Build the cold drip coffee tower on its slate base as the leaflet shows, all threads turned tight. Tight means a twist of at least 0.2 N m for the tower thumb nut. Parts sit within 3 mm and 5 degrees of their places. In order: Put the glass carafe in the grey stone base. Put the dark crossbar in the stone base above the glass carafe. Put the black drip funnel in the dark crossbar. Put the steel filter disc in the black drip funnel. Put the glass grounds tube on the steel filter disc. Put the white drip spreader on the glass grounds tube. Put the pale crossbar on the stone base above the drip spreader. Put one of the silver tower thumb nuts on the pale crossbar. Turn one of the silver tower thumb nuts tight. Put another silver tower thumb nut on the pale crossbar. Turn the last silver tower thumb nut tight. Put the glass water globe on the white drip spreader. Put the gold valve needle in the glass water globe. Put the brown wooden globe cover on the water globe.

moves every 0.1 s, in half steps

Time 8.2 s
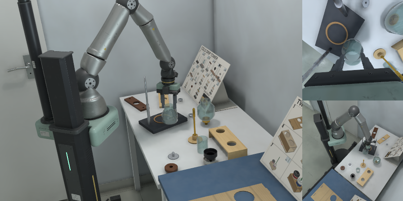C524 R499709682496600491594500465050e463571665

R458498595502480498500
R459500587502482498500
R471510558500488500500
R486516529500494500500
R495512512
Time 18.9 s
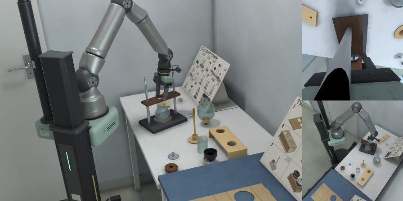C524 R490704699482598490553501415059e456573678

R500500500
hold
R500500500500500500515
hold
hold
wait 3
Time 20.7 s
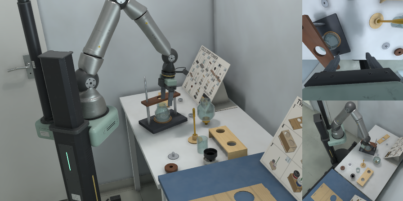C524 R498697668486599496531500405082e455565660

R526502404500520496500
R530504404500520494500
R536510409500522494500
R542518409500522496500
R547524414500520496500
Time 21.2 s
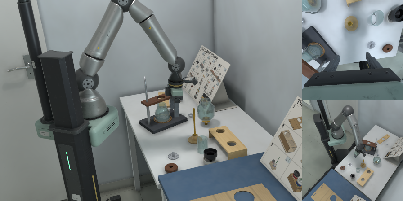C524 R507699641490599499511501401082e462566650

R553528418500520494500
R557532422498520494500
R558536425498520494500
R560536427498520494500
R558536425498520494500
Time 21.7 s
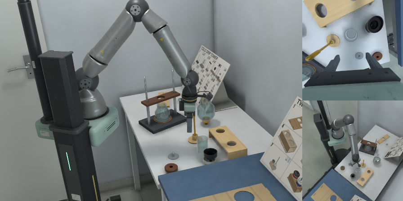C524 R522708619495600500492500400082e476576640

R558536427498520494500
R560536427498520494500
R558536429498518496500
R552534434500516496500
R536530455500512496500
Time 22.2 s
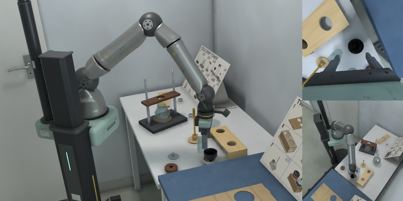C524 R538718599498600500474500403082e488590629

R516526479498506496500
R506516495498502498500
hold
hold
hold
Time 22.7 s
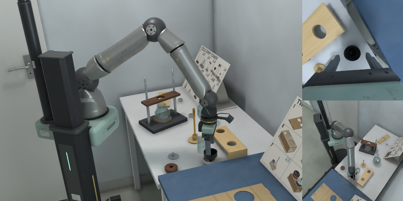C524 R540722596500600500471500404082e490594627

R502514502
R504528502
R502532500
R500530500
R500518500
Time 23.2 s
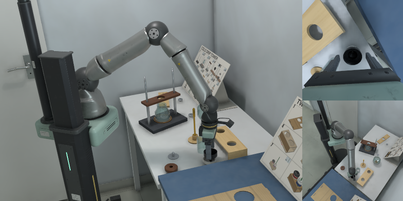C524 R540728596500600500471500404082e493598626

hold
hold
R500500500500500500463
hold
hold
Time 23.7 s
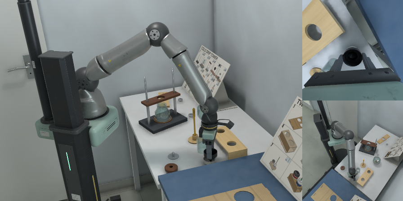C524 R540729596500600500471500404057e493599626

hold
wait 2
R500484500
R498468502
R491458509
R484452523500498500500
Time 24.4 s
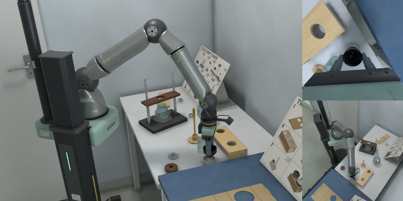C524 R539723597500600500471500404057e491594627

R466448545
R449448562500498500500
R442448569500496500500
R442448571500496502500
R442448571500496502500
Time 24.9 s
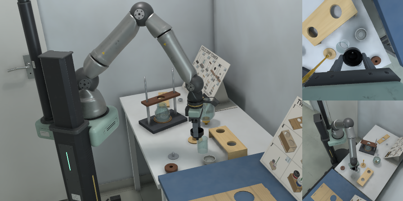C524 R527709614501600500474500403057e477577638

R442448571
R442448571500498502500
R442448573500496502500
R443452578502496500500
R447458580502496500500
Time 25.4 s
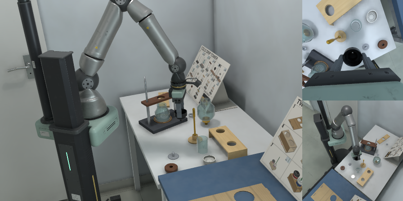C524 R511694635501600500477500403057e457563648

R453466586500496502500
R458474593500496502500
R464484599500496500500
R468494602500496500500
R471498604500496500500
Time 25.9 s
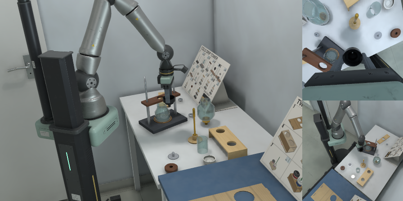C524 R500688661500600499481499402057e444558656

R475500604502496500500
R476500602502496500500
R474500600500496502500
R474500600500496500500
R476502592500496500500
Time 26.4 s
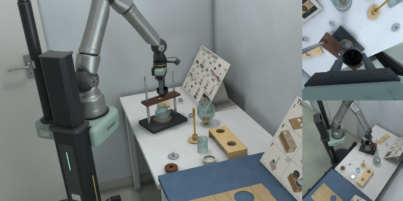C524 R493688690500600499485499401057e439560667

R485508565
R493516534
R497512512
R500504502
hold
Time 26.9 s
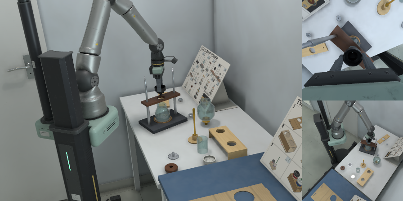C524 R491691699500600499486499401057e439562672

hold
hold
hold
R500508498
R500518498
R500528500
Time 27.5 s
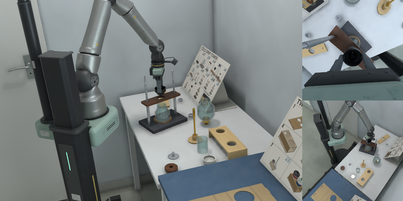C524 R491693699500600499486499401057e440563673

R500532500
R498530500
R500524500
R500520500
R500516500
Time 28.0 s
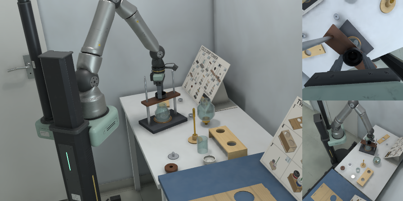C524 R491700699500600499486499401057e445567677

hold
hold
hold
R500502500500498500514
hold
R500500500500500500500
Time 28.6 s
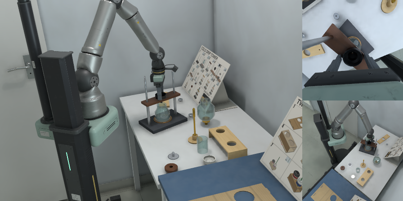C524 R491701699500600500487500401071e445567677

hold
hold
hold
R500484500
R500466498
R501452492
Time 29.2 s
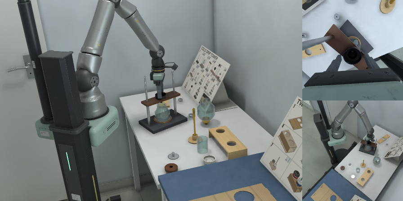C524 R491697699500600500486500401071e443565675

R502450480500500502500
R506472450
R510504423502500504464
R512526409502500506500
R512538405500500506500
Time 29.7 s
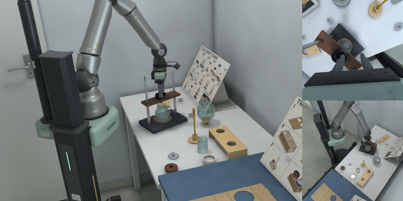C524 R492694683497600501486500401035e444561666

R512542403500500506500
R512544403502500506500
R512542403502500506500
R510542402500500506500
R512542403500500504500
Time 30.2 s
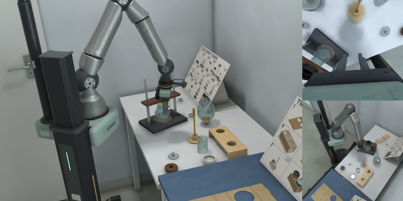C524 R495706656491600501486500401035e459566657

R512542405500500506500
R512542403500500506500
R512544403500500506500
R512542403502502504500
R512542407502500504500
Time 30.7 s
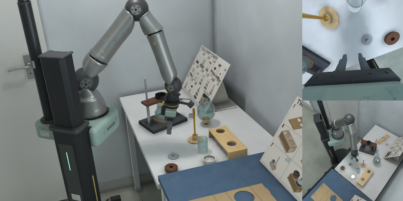C524 R498718629486599502486500401035e475576641

R511544417500500504500
R507546434500500504500
R503544462
R501536486
R502520498
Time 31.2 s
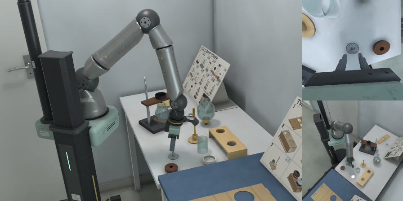C524 R500729614483598503486501401035e485586630

R500506500
hold
hold
R500508500
R500518500
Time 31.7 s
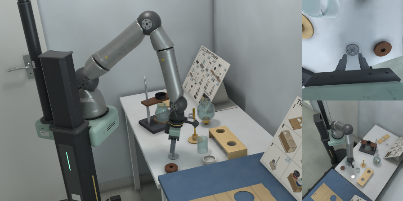C524 R500731614483598503486500401035e486587629

R502526500
R500530500
R500526500
R500520500
R500510502
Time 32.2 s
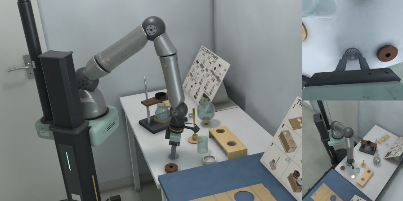C524 R500738614483599503486500401035e490593628

R500504502
R500500500
R500500500500502500464
hold
hold
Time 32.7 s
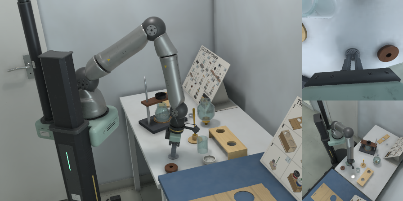C524 R500738614483599503485500401010e490593628

hold
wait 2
R500486500
R500470504
R500460528
R501454556
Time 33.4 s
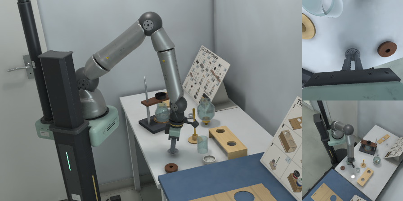C524 R500731618483599503485500401010e487589631

R502448574
R501446580
R499446582
R501444584
R501444582
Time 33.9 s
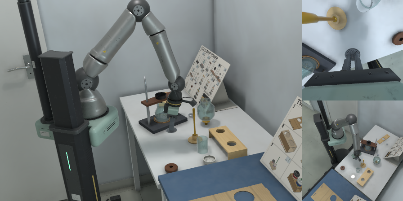C524 R500716641483599503485500401010e475577648

R501446582
R501446584
R501446584
R501444582
R501446582
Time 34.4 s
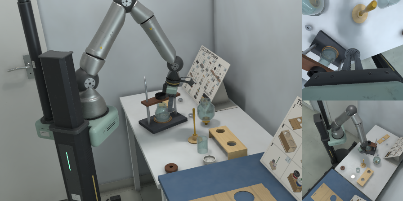C524 R501701664483599503485500401010e461568659

R495450586
R489456589
R479466589
R471476590
R463484587
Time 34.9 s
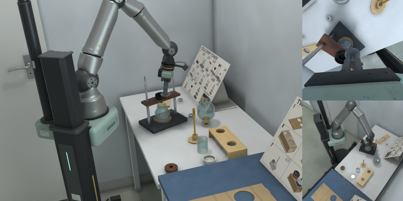C524 R496691689483599502485500401010e450565667

R460494577
R470508552
R486516525
R495512508
hold
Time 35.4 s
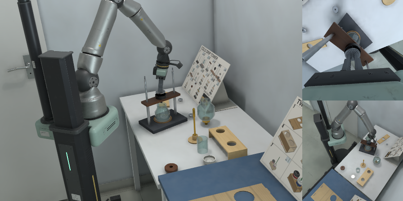C524 R490693699483599503485500401010e448566672

hold
hold
R502508500500498500500
R502518500
R502522500
R500522500
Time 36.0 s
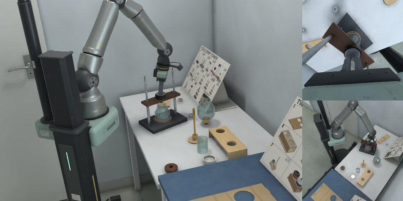C524 R491696699483599503486500401010e450567673

R500520500
R500518500
hold
R500502500
hold
hold
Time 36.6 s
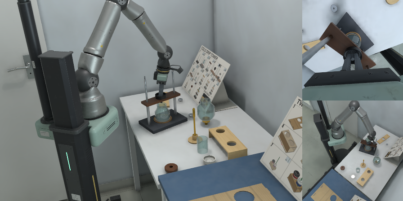C524 R490699699483599503486500401010e452569674

R500502500500500500510
R500502500500500500509
hold
hold
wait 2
R500482500
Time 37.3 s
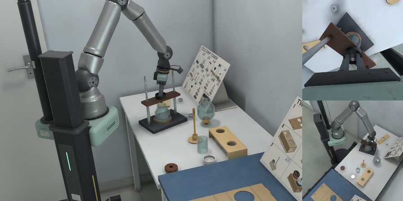C524 R490699699483598503486500401019e452569674

R500466496
R499460482500500498500
R499464462
R498488432500500498500
R498514404498500496540
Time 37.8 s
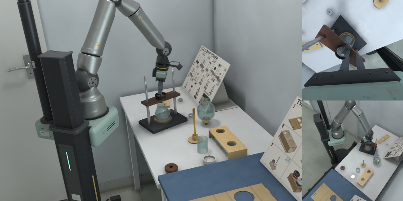C524 R490692687485599503486501401020e447563667

R499526394498500494540
R497528393498500494540
R499528394498500496516
R503528396498500496500
R514528399498500494500
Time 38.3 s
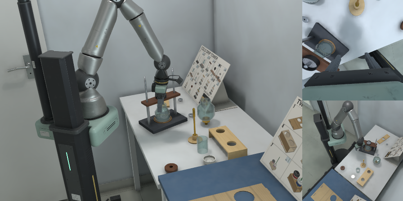C524 R490700658490599502486500401076e451562657

R532530402498500494500
R553532412498500496500
R571530424498500496500
R583528437498500494500
R593528445498500494500
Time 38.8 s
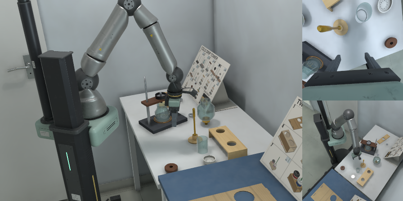C524 R508708636495600501486500401076e467569647

R596528450498500494500
R594528450498500494500
R592526451498500494500
R586526455498500494500
R559526469
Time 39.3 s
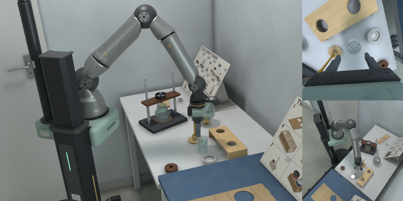C524 R532716622499600500486500401076e482583641

R529524484
R510514495
hold
R500500500
hold
R500502500
R500512500
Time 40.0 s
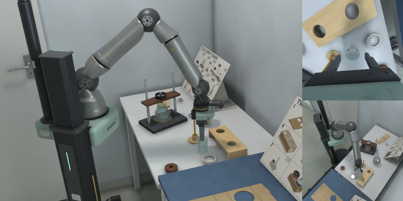C524 R535719621500600500486500401076e485587639

R500522502
R500532502
R500536500
R500534500
R500526500
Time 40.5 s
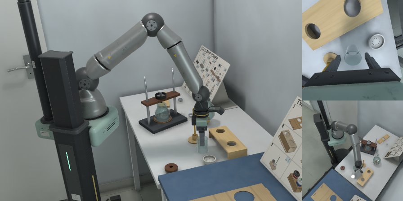C524 R535727621499600500486500401076e489592638

R500514500
hold
hold
R500500500500500500462
hold
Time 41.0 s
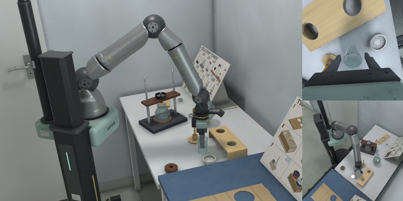C524 R535729621500600500486500401059e490593638

hold
hold
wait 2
R498484500
R494466503
R474452522
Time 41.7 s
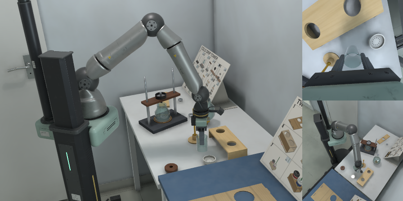C524 R534725621500600500486500401051e488590638

R455442540
R442434551
R437430555
R435430555
R435430557
